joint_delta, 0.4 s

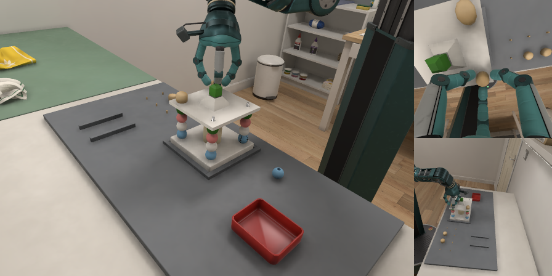R joints -19 8 101 37 -93 116, 399 182 155, 0 -1 -100, 2 -100 1, 31, tips 0 -24 152, 21 12 152, -20 12 152. Torso joints 836. Base. Camera 426 835 429, -1 -83 -56, -100 -2 5

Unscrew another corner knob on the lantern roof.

R426434582237717976493t500505500i496498500m503498500 B500500500
